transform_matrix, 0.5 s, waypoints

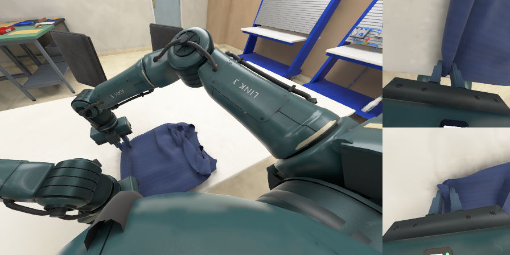R 476 73 19, 1 -8 -100, 0 -100 8, 18. L 252 80 19, 2 -10 -99, 1 -99 10, 20. Base. Camera 101 -35 431, 63 -30 -72, -43 -90 0
right matrix: 1.000 -0.005 0.006 0.476 -0.004 -0.997 -0.080 0.073 0.006 0.080 -0.997 0.019; gripper: 0.018
left matrix: 1.000 0.006 0.020 0.252 0.008 -0.995 -0.100 0.080 0.019 0.100 -0.995 0.019; gripper: 0.020
base: 0.000 0.000 0.000

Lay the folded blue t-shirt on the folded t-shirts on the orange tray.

right matrix: 1.000 -0.006 0.001 0.476 -0.006 -0.997 -0.077 0.066 0.001 0.077 -0.997 0.016; gripper: 0.005
left matrix: 1.000 0.008 0.011 0.252 0.009 -0.996 -0.090 0.073 0.011 0.090 -0.996 0.015; gripper: 0.007
